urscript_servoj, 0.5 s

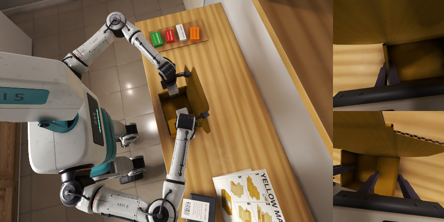R joints 99 30 -97 94 99 -75 64, 494 -66 940, 8 20 -98, 0 -98 -20, 70. L joints 100 32 -106 97 93 -77 65, 490 138 888, 8 1 -100, 1 -100 -1, 9. Torso joints 336. Base. Camera 410 -283 1852, 1 33 -94, 96 -26 -8
servoj([1.7330, 0.5183, -1.6903, 1.6439, 1.7304, -1.3095, 1.1175]) # right
rq_move(115) # right
servoj([1.7414, 0.5579, -1.8440, 1.6903, 1.6208, -1.3507, 1.1275]) # left
rq_move(238) # left
set_torso([0.336])
set_base([0.000, 0.000, 0.0000])

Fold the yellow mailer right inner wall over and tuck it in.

servoj([1.7529, 0.4365, -1.7190, 1.5974, 1.7102, -1.3750, 1.1493]) # right
servoj([1.7310, 0.5466, -1.8508, 1.6820, 1.6164, -1.3444, 1.1310]) # left
rq_move(255) # left
set_base([0.000, 0.000, -0.0002])
